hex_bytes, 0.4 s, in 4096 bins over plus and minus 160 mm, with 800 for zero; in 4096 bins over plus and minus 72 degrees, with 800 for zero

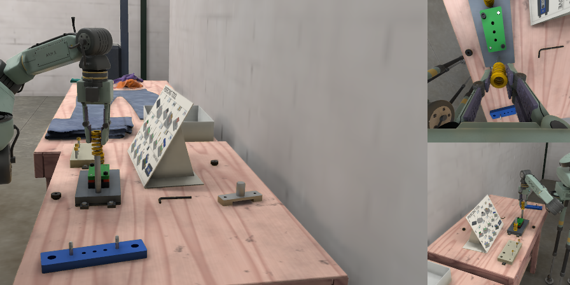R -299 311 1224, 0 100 0, 100 0 3, 28. Base. Camera 497, 1 25 97, 100 -4 0

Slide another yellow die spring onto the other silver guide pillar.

8017FF86C800800800CF7800800800
